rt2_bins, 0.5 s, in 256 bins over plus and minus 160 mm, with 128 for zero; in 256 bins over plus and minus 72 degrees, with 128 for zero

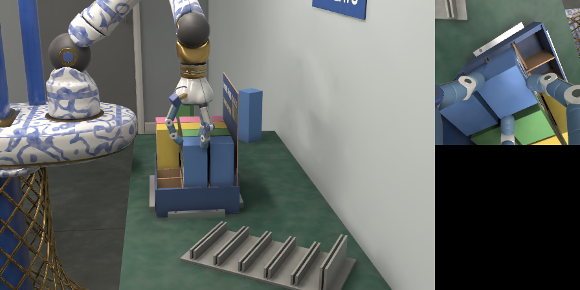R 353 -317 183, 0 4 -100, -44 90 3, 58, tips 0 -38 147, 28 17 146, -35 20 147. Base. Camera 195 -1552 569, 16 94 -31, 99 -17 0

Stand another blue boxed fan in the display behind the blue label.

0 127 128 129 128 128 128 139 128 118 130 134 132 129 119 137 131 128 128 128
